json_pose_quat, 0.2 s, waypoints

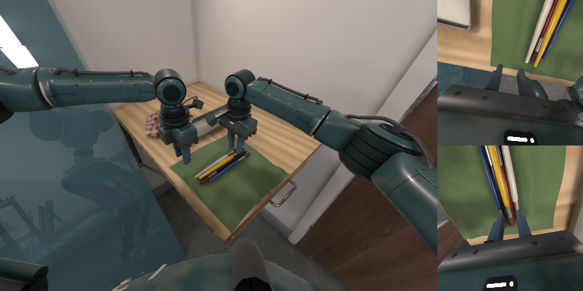R 531 15 871, -1 -1 -100, 63 77 -1, 25. L 447 164 892, 0 0 -100, -64 -77 0, 31. Base. Head 8 42. Camera 112 12 1250, 74 10 -67, 14 -99 0
{"right": {"position": [0.531, 0.015, 0.871], "rotation": [0.002, -0.337, -0.942, 0.004], "gripper": 0.025}, "left": {"position": [0.447, 0.164, 0.892], "rotation": [0.001, -0.939, 0.343, 0.003], "gripper": 0.031}, "base": [0.000, 0.000, 0.000], "head": [0.139, 0.731]}

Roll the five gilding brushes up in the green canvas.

{"right": {"position": [0.552, 0.012, 0.886], "rotation": [0.002, -0.339, -0.941, 0.004]}}
